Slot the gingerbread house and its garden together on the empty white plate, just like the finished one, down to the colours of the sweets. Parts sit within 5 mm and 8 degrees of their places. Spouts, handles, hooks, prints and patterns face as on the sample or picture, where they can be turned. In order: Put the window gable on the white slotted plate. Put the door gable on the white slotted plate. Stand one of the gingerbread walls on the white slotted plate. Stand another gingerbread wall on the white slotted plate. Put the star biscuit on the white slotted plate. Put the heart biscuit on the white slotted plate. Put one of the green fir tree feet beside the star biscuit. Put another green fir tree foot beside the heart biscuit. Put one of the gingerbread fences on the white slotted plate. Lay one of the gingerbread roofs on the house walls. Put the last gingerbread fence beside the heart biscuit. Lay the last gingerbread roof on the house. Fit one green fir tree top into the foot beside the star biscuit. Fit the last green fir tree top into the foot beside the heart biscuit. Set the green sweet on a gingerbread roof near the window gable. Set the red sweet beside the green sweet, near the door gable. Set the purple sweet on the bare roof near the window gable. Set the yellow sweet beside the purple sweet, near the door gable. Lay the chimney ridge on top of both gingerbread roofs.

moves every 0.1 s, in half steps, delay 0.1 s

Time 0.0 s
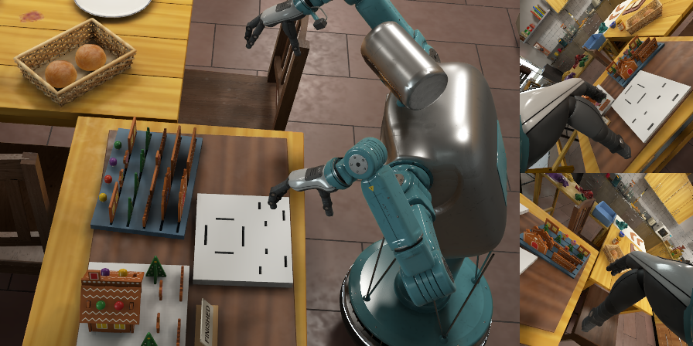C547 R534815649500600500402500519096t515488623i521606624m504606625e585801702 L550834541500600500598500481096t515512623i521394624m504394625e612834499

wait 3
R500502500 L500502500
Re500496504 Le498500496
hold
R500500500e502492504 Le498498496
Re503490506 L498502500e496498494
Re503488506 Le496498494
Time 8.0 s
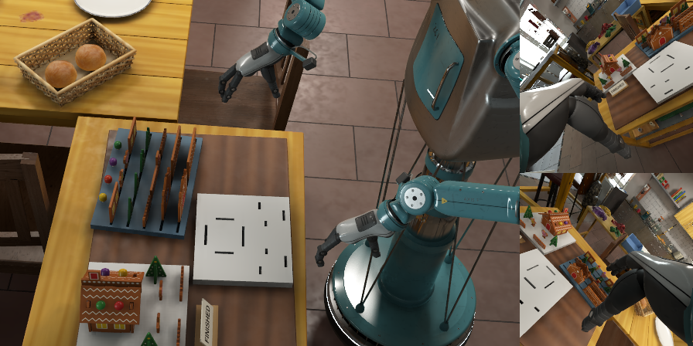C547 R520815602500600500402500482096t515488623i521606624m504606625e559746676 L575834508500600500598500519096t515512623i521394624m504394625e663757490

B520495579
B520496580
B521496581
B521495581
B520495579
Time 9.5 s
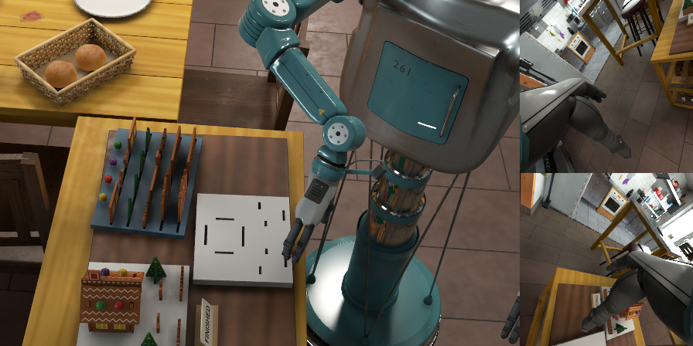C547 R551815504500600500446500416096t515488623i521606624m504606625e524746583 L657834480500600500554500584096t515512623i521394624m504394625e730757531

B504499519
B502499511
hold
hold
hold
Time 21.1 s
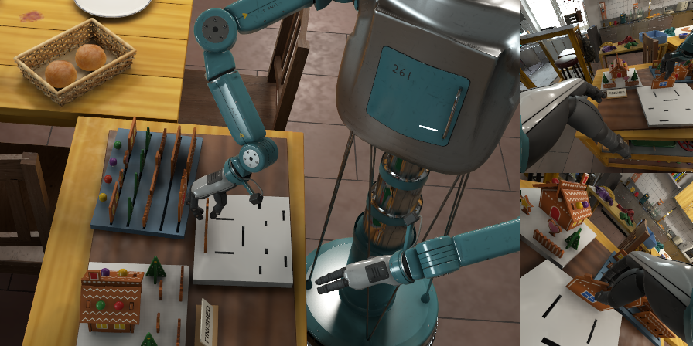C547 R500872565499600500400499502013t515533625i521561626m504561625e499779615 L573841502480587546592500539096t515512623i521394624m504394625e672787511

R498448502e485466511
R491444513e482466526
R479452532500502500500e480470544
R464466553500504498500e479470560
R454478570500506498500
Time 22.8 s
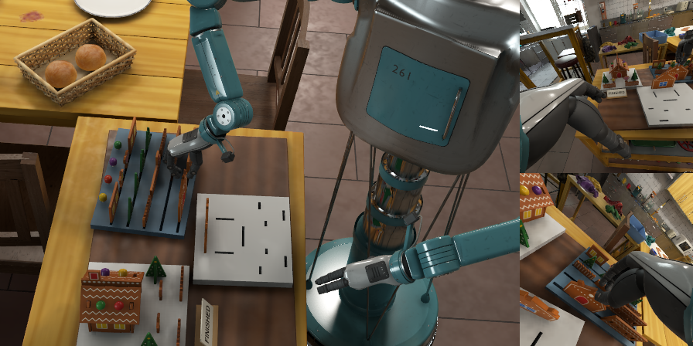C547 R485863587500600500400500509013t515533625i521561626m504561625e493769639 L573841502480587546592500539096t515512623i521394624m504394625e672787511

R500546500e504516476
R500538500
R500520498
R500508500
hold
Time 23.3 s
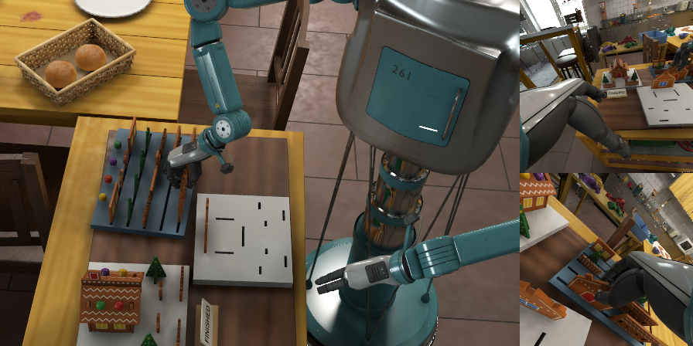C547 R485873587500600500400500509013t515533625i521561626m504561625e494773634 L573841502480587546592500539096t515512623i521394624m504394625e672787511

hold
Rt500504500i500496500m500497500
Rt500506500i500494500m500495500
Rt500506500i500494500m500495500
Rt500506500i500493500m500495500
Rt500501499i500498499m500495500
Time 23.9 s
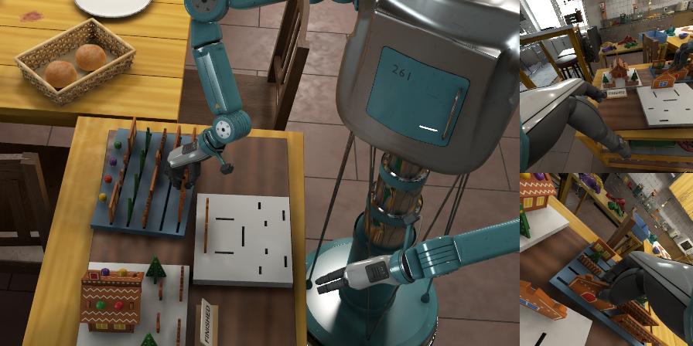C547 R485873587500600500400500509004t515537625i521556626m504557625e494773634 L573841502480587546592500539096t515512623i521394624m504394625e672787511

Rt500505498i500496498m500499499
R500498500t501510497i500495498m500499499
R500486500t501515495i500493497m500499498
R500468500i499492497m500497498
R502444498t501512496i499491497
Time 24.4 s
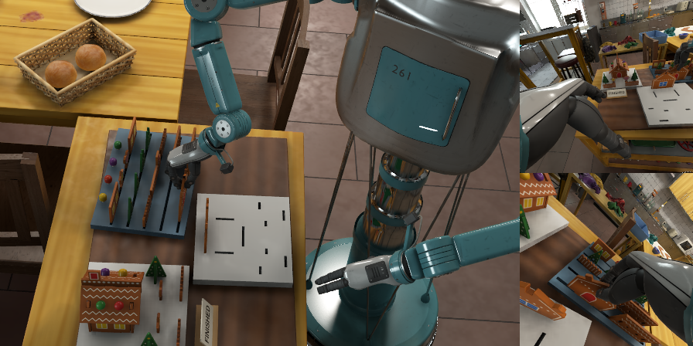C547 R485871587500600500400500509002t515539625i522555626m504556625e493772635 L573841502480587546592500539096t515512623i521394624m504394625e672787511

R506426496m500496498
R517416489
R530414479e495466506
R549422468502496500500
R563434463502494502500
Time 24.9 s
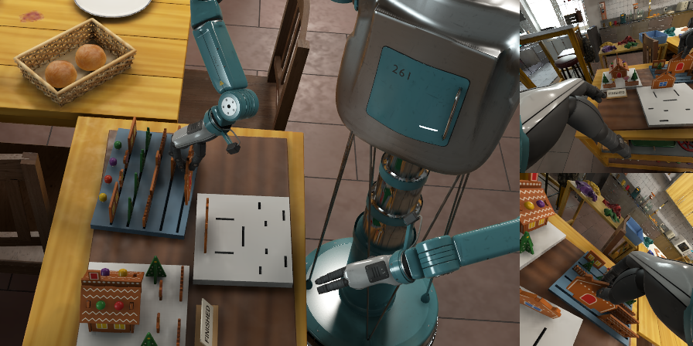C547 R488852585500600499400500509001t515539625i521555626m504556625e492765640 L573841502480587546592500539096t515512623i521394624m504394625e672787511

R575456458502492502500
R580476453500492502500e508508425
R582504453500492502500e515518412
R581528457502494500500e523530412
R571552462502494500500e531544419
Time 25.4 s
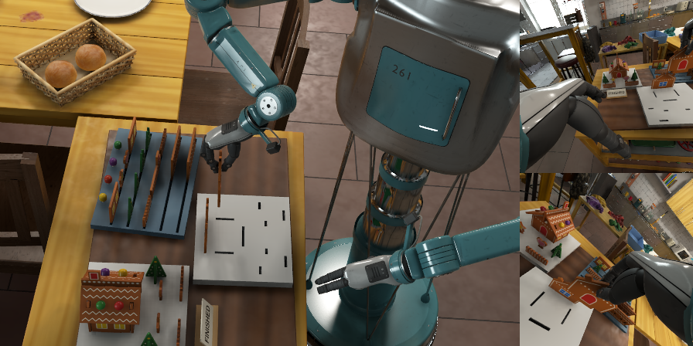C547 R508843573498600500400498501001t515539625i521555626m504556625e493765624 L573841502480587546592500539096t515512623i521394624m504394625e672787511

R558570469e534552433
R542578478e534552451
R527574486e529546467
R513558491e521534482
R504542498e513524493
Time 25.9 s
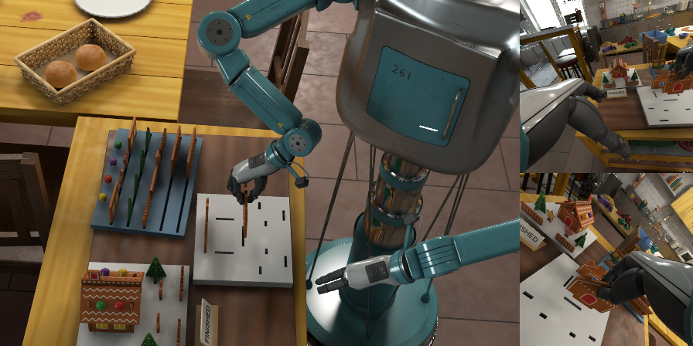C547 R522860566497600501400497499001t515539625i521555626m504556625e502778608 L573841502480587546592500539096t515512623i521394624m504394625e672787511

R500522500e506510497
hold
hold
hold
hold
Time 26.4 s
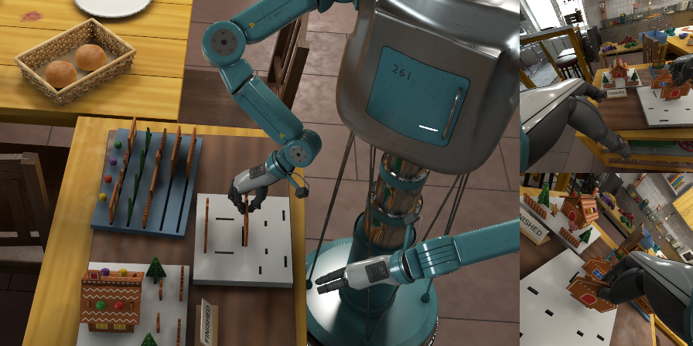C547 R523866566498600501400498499001t515539625i521555626m504556625e504781606 L573841502480587546592500539096t515512623i521394624m504394625e672787511

R500504500494502503500
R500508500490506505500
R500508500
R498504498
hold
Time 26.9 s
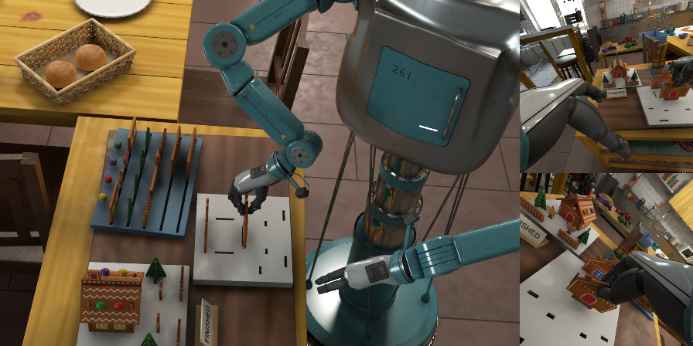C547 R522867565495600497400496502001t515539625i521555626m504556625e504782607 L573841502480587546592500539096t515512623i521394624m504394625e672787511

hold
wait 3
R500502500
R500502500500502500500
R502504500
R500508500
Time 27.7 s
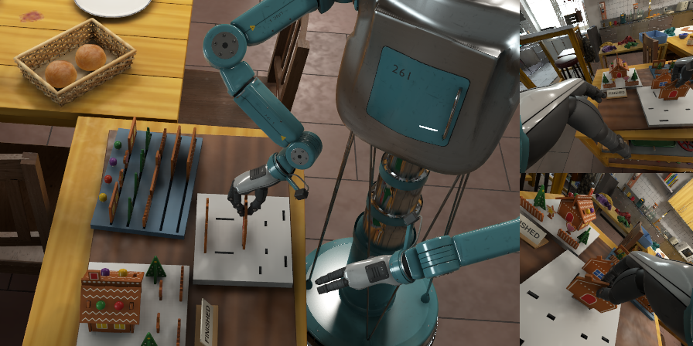C547 R522868565495600497400496502001t515539625i521555626m504556625e505783607 L573841502480587546592500539096t515512623i521394624m504394625e672787511

R500510500
R500510500
R500506500i499490496
hold
hold
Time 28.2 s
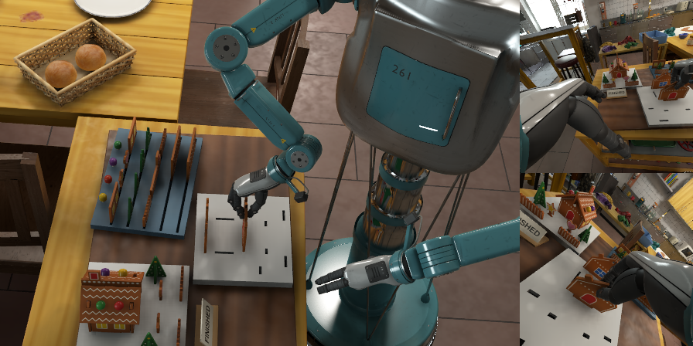C547 R522870565495600497400496502001t515539625i521554626m504556625e505784606 L573841502480587546592500539096t515512623i521394624m504394625e672787511

hold
hold
R500506500
R500510500
R500512500502500500500
R500512500
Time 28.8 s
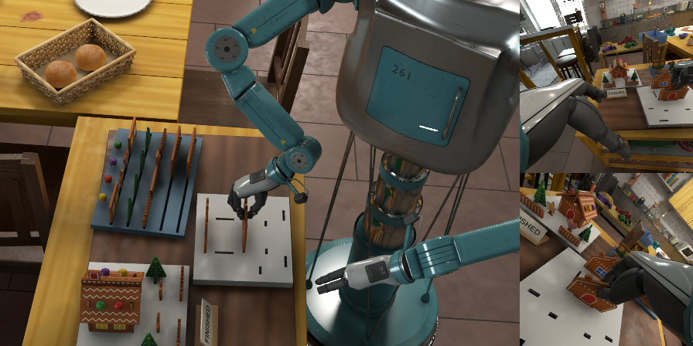C547 R522872565495600497400496502001t515539625i521554626m504556625e506785606 L573841502480587546592500539096t515512623i521394624m504394625e672787511

R500508500
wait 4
Rt501506498i500495498m500498499
Rt500501500i500499500m500499500
Rt500499500i500501500m500501500
Rt500499500i500502500m500502500
